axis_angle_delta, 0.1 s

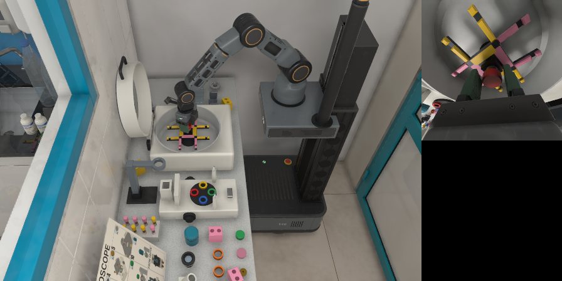R 518 162 130, -1 0 -100, -43 -90 1, 44. Base. Camera 417 1229 1228, 0 -67 -75, -100 0 0

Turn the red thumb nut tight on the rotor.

position: 0.0 0.0 0.0; rotation: 0.02 0.00 1.00 29.0
base: 0.0 0.0 0.0
